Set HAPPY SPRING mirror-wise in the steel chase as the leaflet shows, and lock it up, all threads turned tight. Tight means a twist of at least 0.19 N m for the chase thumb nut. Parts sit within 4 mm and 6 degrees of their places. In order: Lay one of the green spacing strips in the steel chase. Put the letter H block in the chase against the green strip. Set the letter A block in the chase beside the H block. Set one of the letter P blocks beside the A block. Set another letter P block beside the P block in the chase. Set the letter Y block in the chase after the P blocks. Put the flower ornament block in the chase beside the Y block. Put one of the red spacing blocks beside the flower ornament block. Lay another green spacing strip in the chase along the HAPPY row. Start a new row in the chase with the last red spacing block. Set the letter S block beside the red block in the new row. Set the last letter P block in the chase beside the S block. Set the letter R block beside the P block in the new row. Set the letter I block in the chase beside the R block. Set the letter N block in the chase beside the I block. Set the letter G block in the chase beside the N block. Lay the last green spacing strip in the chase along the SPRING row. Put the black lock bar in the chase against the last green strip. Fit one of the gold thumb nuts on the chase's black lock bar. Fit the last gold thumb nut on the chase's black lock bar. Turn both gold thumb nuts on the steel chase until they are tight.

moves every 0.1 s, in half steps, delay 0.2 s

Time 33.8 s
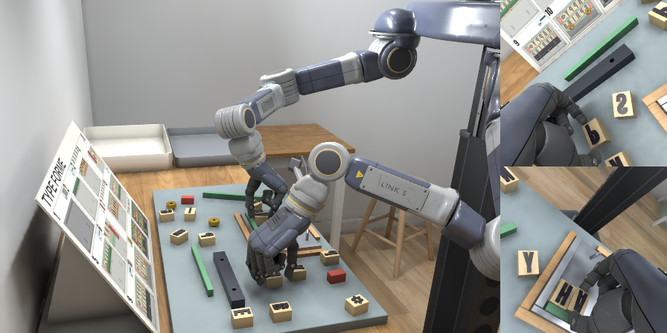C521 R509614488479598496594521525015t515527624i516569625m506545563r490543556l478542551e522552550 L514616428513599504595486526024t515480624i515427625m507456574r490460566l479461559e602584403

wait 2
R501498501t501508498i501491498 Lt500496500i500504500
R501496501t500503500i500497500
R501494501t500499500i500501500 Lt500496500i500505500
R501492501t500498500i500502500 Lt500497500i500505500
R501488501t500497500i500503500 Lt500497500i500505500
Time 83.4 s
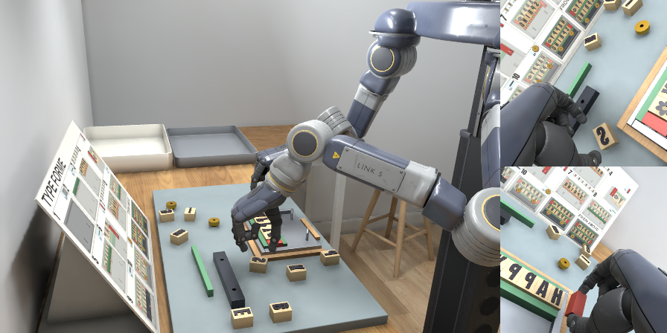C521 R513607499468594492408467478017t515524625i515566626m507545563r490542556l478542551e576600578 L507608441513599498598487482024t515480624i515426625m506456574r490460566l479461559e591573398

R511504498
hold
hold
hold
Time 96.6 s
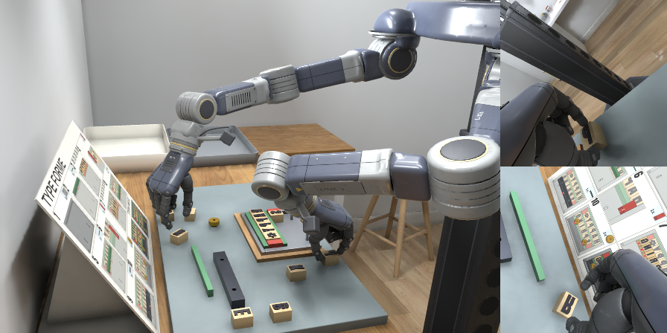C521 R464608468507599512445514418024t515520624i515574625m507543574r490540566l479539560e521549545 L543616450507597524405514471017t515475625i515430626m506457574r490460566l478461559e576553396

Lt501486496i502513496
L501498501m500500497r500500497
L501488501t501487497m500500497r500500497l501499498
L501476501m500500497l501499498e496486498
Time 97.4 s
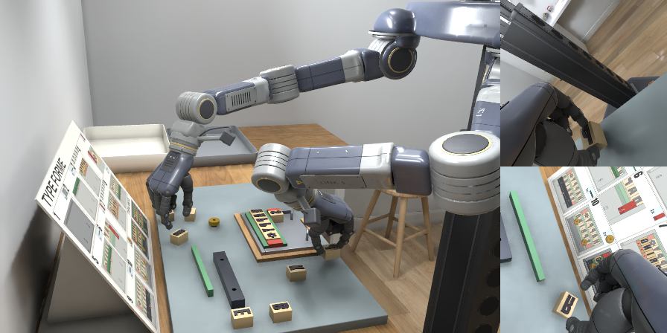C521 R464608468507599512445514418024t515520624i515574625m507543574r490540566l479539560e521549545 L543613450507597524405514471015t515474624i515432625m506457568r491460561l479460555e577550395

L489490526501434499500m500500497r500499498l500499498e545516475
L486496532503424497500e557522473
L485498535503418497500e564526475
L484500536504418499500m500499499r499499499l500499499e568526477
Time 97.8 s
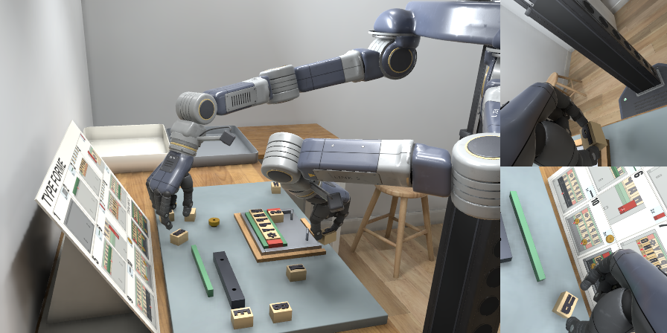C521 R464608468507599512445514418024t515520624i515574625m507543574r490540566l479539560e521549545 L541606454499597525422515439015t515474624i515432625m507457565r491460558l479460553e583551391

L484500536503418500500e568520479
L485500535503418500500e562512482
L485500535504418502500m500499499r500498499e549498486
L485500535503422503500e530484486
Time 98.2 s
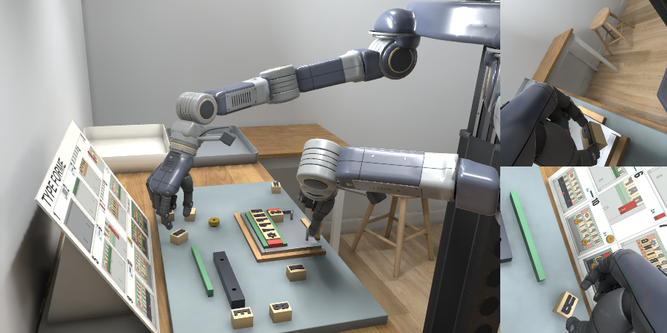C521 R464608468507599512445514418024t515520624i515574625m507543574r490540566l479539560e521549545 L537606462486596522472517406015t515474624i515432625m507456563r490459557l478458551e597555386

L487498530503434503500e509472489
L492498526503448503500e496482496
L493500525503454503500e497514506
L493500525503454503500e505558520
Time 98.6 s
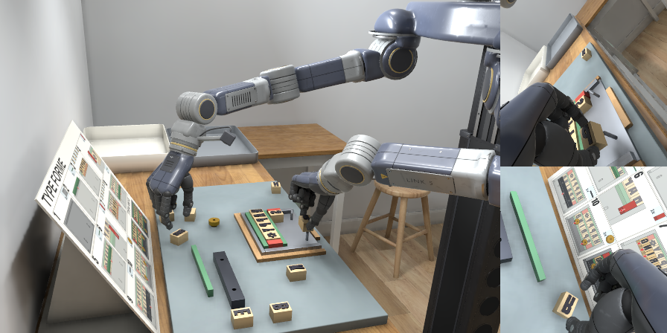C521 R464608468507599512445514418024t515520624i515574625m507543574r490540566l479539560e521549545 L533606468475596512527519406016t515474624i515432625m506455562r490457556l478458551e604552382

L492498526503452503500
L489498524501448501500
L487498525500444503500
L483498529500436503500
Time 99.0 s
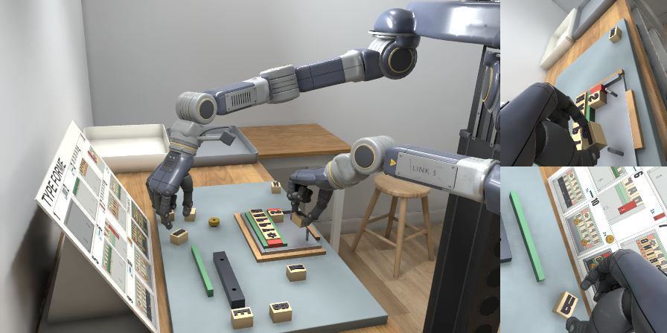C521 R464608467507599512445514418024t515520624i515574625m507543574r490540566l479539560e521549545 L531606473471596505558522421016t515474624i515432625m506455562r490457556l478458551e606563387

L481498533500428503500
L484498533500430503500
L487500530498436504500
L489504526497438503500
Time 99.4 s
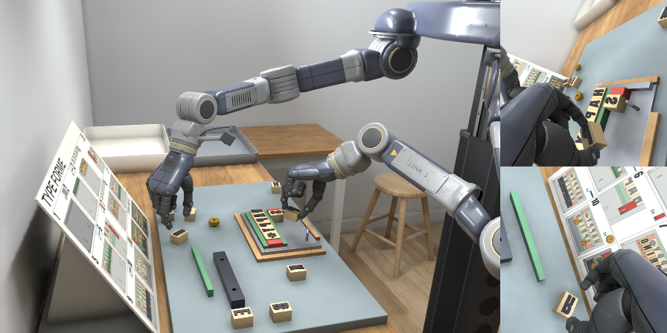C521 R464608468507599512445514418024t515520624i515574625m507543574r490540566l479539560e521549545 L527605478470595492587524456016t515474624i515432625m506455562r490457556l478458551e604589408

L489508526499440501500
L487508528499442501500
L490506522497454503500
L495504515497470503500
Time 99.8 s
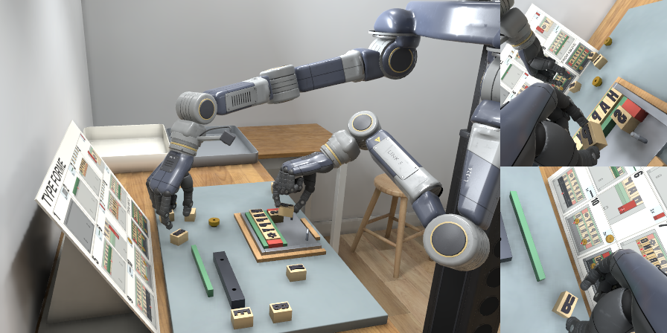C521 R464608468507599512445514418024t515520624i515574625m507543574r490540566l479539560e521549545 L524606484476595479597525501016t515474624i515432625m506455562r490457556l478458551e593597430

L498502507499486501500
hold
hold
L503500500500500500500
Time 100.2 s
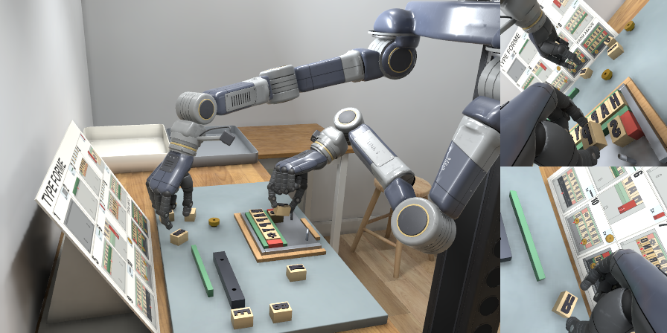C521 R464608468508599512445514417024t515520624i515574625m507543574r490540566l479539560e521549545 L522607487481594473593526525016t515474624i515432625m506455562r490457556l478458551e584595440

hold
R503502500 L501504501
R503512500 L500510500499502499500
R503522500 L501516499
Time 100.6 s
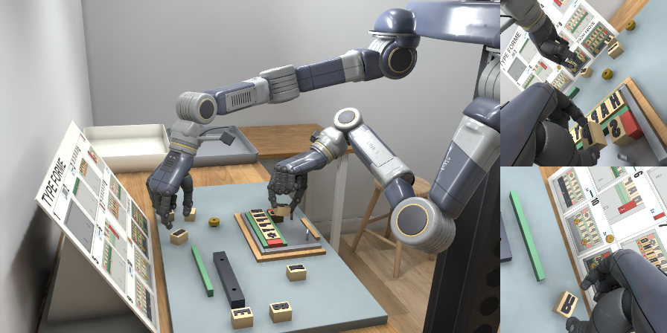C521 R464608468507599512445514418024t515520624i515574625m507543574r490540566l479539560e521549545 L522607487481594473593526525016t515474624i515432625m506455562r490457556l478458551e584595440

R503528500 L500522500
R504526499 L499522501
R504520499 L499518501
R503512500 L500514503
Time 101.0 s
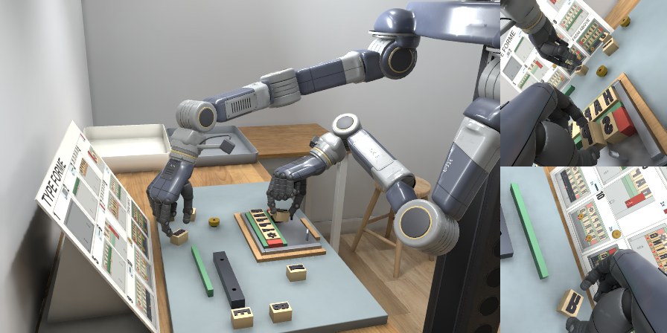C521 R464613468508599512445514418024t515520624i515574625m507543574r490540566l479539560e522551545 L521612487481594472594526524016t515474624i515432625m506455562r490457556l478458551e585595439

R504506502 L500508503
R503502500 L500504503e494496497
R501500501 L501502501
R503500500499500499500 Lt502487497i501511498
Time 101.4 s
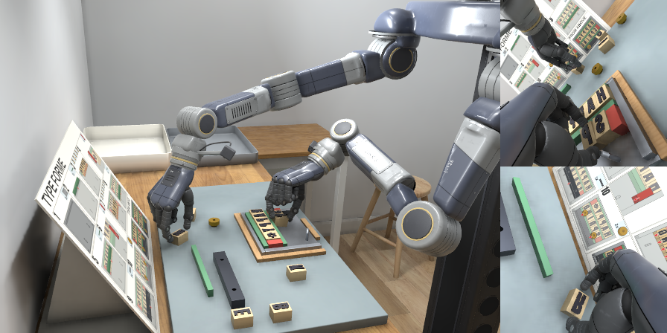C521 R465616468507599512445514417024t515520624i515574625m507543574r490540566l479539560e523553544 L521614487481594472594526524016t515474624i515432625m506455562r490457556l478458551e587596439

hold
hold
Li502513497
hold
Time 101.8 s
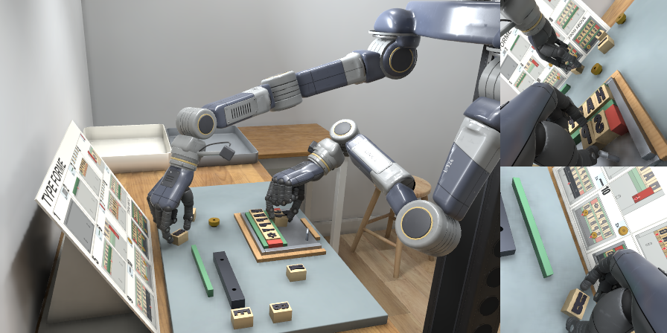C521 R465616467508599511445514417024t515520624i515574625m507543574r490540566l479539560e523553544 L521614487481594472594526524016t515474624i514431625m506455562r490457556l478458551e586596439

Rt500504500i500496500 Lt501493499i501507499
L501498501t500499500i500501500
L501496501t500501500i500499500
Rt500503500i500496500 L500494500t500503500i500498500
Rt500503500 L501490499t500504500i500496500
Ri500496500 L503486500t500504500i500496500
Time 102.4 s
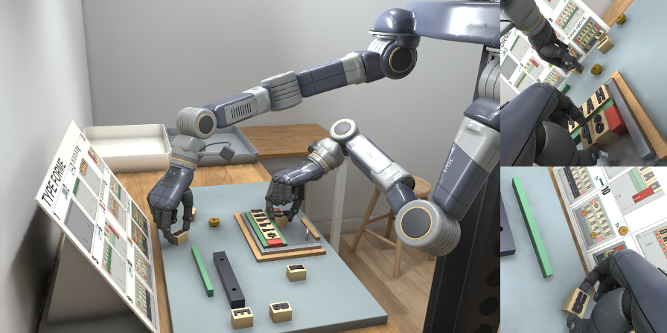C521 R465616468508599511445514417019t515523624i515571625m507543574r490540566l479539560e523553544 L521614488481594472594526524018t515475624i514430626m506455562r490457556l478458551e586596439

L503480500m500501503r500501502l500501501
Rt501507498i501493498m500500498r500500498l500500498 L501472499m500501506r500503503l501502505
R501494501t501512497i502489497m500500497r500500497l501500497 L500472500i501500500m500500507r500502506l500501503
R503484500m500500497 L501482501m500500506r500501504l501502504
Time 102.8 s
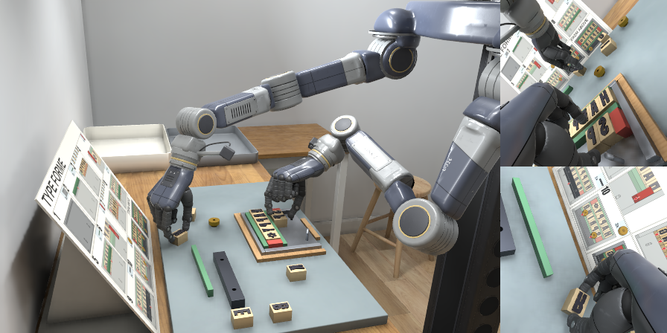C521 R465616468508599511445514417017t515524624i515569625m507543574r490540566l479539560e523553544 L521611487481594472594526524024t514479624i514426626m506455563r490457556l478458551e585595439

R506470500500498500500t501512498i501488498m500500497r500500497l501501497 L503488497m500500506l501502503
R510456502500494500500i501488497m500500497r500500497 L502488490500502500500t501501500r500499504
R520452504501482501500m500500497l500500498 L500490473503506500500l500500502
R535464506503462500500m500500497r500500497l500500498 L497496446506512497500r500500502e542512454
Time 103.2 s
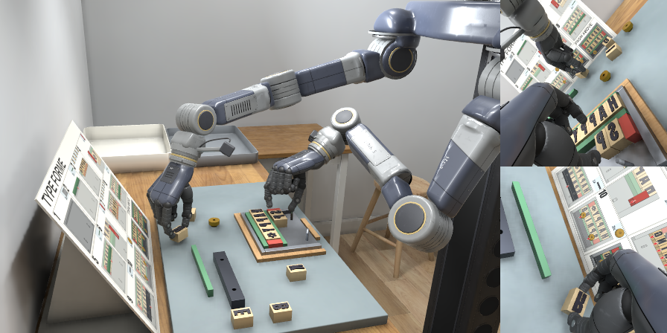C521 R465613468508599511446514417015t515526624i516568625m507543570r490540563l479539556e522552544 L521607487481594472594526524024t514479624i515426626m506456571r490460561l479461556e583594440

R551482508506446497500e497494511 L494500419509518498500m500500501r500500502l500500501e582528450
R563492510506432497500t501512497m500500497r500501497l500501498e498500507 L491500395512522495500r500501501l500500501e626544481
R569496513506422497500e501506504 L490498382512524495500l500500501e627540507
R573500515507420499500e503506497 L489496378511524498500e592520503
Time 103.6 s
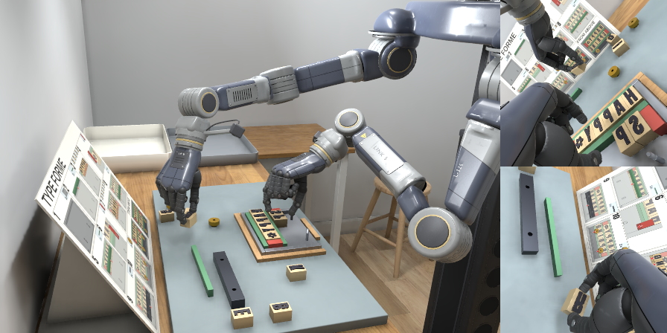C521 R471606469505599515469516406015t515525624i515568625m507544567r491540559l479540554e521550548 L520606476480596478596523517025t515480624i515426626m506456574r490459565l479461558e593597432

R573502515506420500500m500501498r499501499l500501498e500504494 L488496376512524495500
R573500515506418500500e502502493 L487498375512526495500
R573500515507418502500e500500492 L488500379510524493500
R574500514507420502500r500501499e502500493 L490500390510522493500
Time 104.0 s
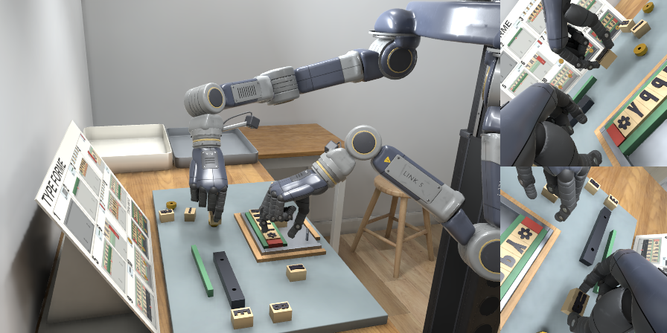C521 R486605472494598519526520406015t515525624i515568625m507544564r490541557l479541552e521551550 L517606451482598491598519501025t515480624i515426626m507456574r490460566l478461559e613602431

R574500517506420503500e500500492 L492498413509518495500
R574500519506420503500e500500492 L494496443506512497500
R573502521504420504500e500500494 L499498472503506497500
R573502521504420504500e500500494 L502498490
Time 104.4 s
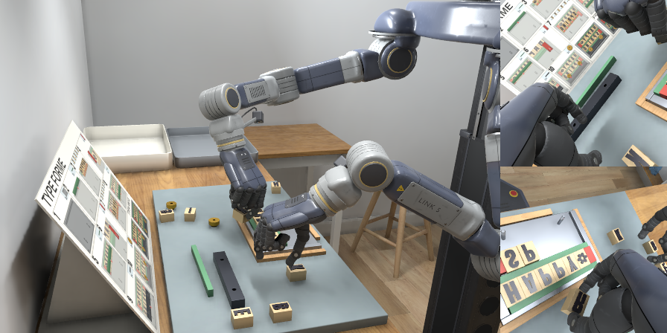C521 R501605475480597515575525439016t515525624i515568625m507545563r490542556l478541551e521551549 L514606427485599501598515486025t515480624i515426626m507456574r490460566l478461559e614598419

R570502521503422506500e499498493
R564504517503428506500e500500497
R552506515501442504500e500500494
R536506510501460501500
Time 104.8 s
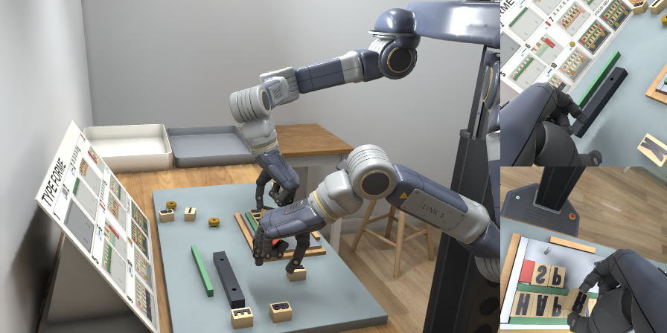C521 R516606479470595502595530492016t515525624i515568625m507545563r490542556l478541551e521551549 L514606423487599503598514483025t515480624i515426626m507456574r490460566l478461559e614596416

R519506507500478500500
R508504503500492500500
R504500502
hold
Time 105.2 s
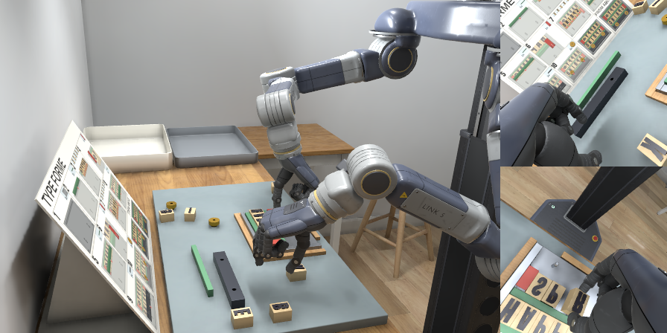C521 R524607480469595492592532524016t515525624i515568625m507545563r490542556l478541551e522551549 L514606423487599503598514483025t515480624i515426626m507456574r490460566l478461559e614596416

hold
R500506503500500497500
R498514504
R500518503501502499500
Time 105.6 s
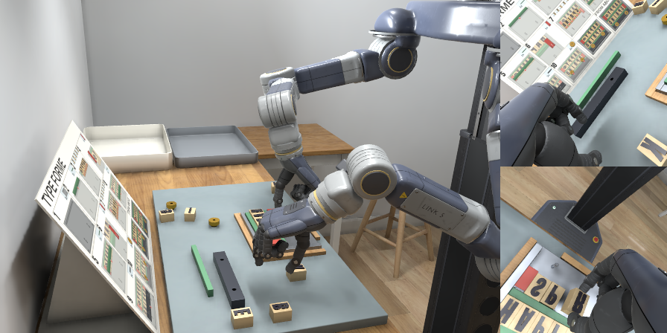C521 R524607480469595493592532524016t515525624i515568625m507545563r490542556l478541551e522551549 L514606423487599503598514483025t515480624i515426626m507456574r490460566l478461559e614596416

R500520503
R500520503
R498516504
R497510506
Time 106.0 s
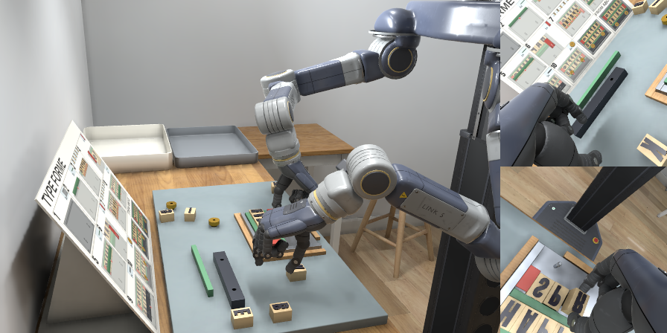C521 R524610481470595494592530524016t515525624i515568625m507545563r490542556l478541551e522553549 L514606423487599503598514483025t515480624i515426626m507456574r490460566l478461559e614596416

R500506506
R501504504
hold
hold
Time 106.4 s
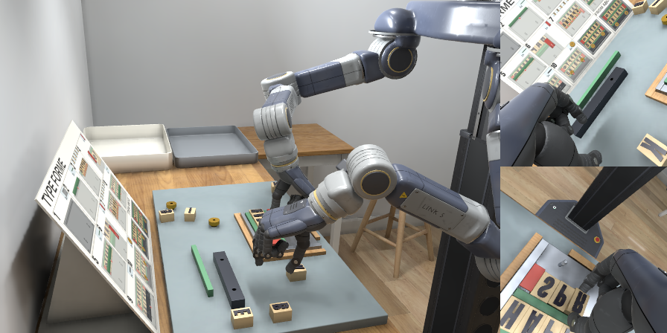C521 R523614481470595494592530524016t515525624i515568625m507545563r490542556l478541551e523554549 L514606423487599503598514483025t515480624i515426626m507456574r490460566l478461559e614596416

Rt501506499i501494499
R501498501t500501500i500500501
R501494501t500499500i500502500
R501492501t500497500i500503500
R501488501t500496500i500503499
